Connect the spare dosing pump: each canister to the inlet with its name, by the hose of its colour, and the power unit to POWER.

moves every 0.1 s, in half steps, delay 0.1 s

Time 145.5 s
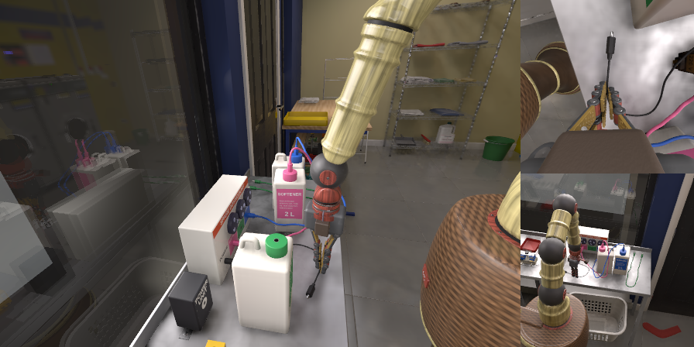C526 R536630374500600499408500540002e574463363

R523502529
R515500516503498500500
hold
R503498500
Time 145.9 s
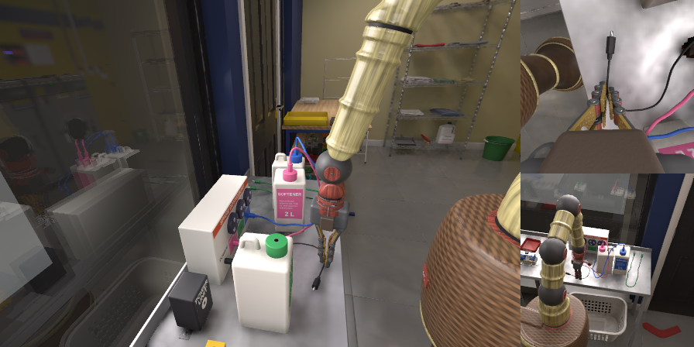C526 R540630378500600500407500538002e576463367

hold
hold
hold
R503496503499500501525
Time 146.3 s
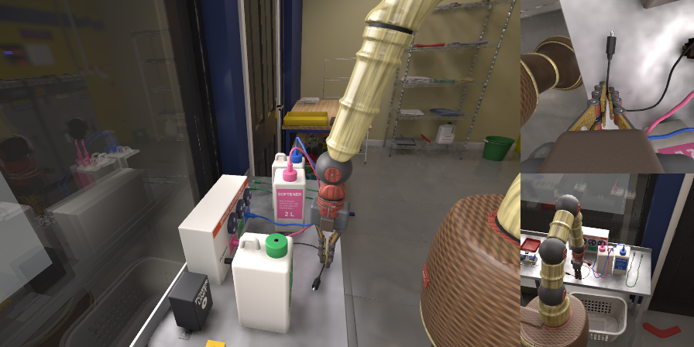C526 R540631378500600500407500538002e576463366

hold
hold
hold
hold
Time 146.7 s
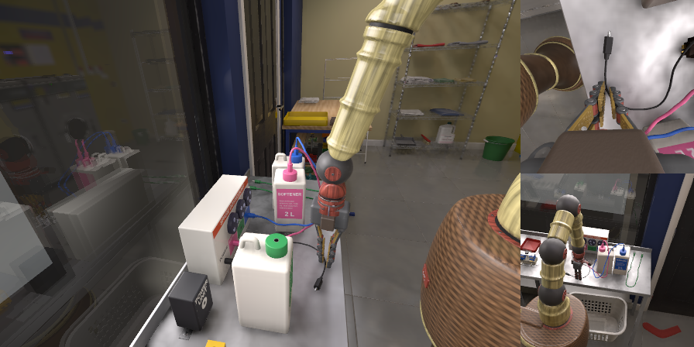C526 R540631378500600500407500538016e576463367

hold
hold
hold
hold
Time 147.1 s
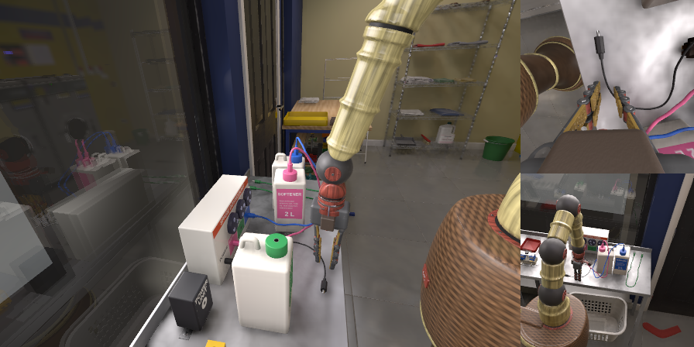C526 R540631378500600500407500538027e576463367

hold
R498474485
R494456468499498499500
R486462441496496502500
